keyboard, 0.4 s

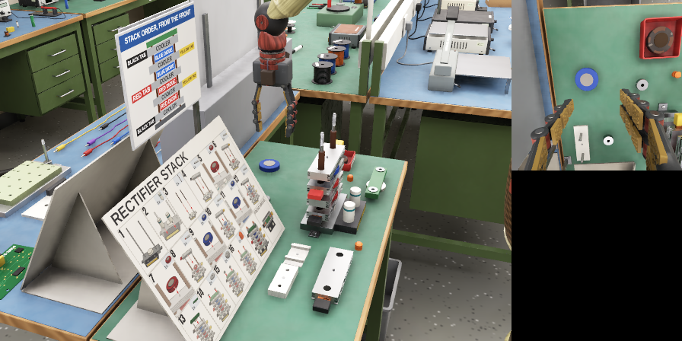R 35 564 1284, 2 100 -1, 94 -2 -35, 73. Camera 703, -1 48 88, 100 2 0

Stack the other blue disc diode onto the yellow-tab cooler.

> a12 f69 w21
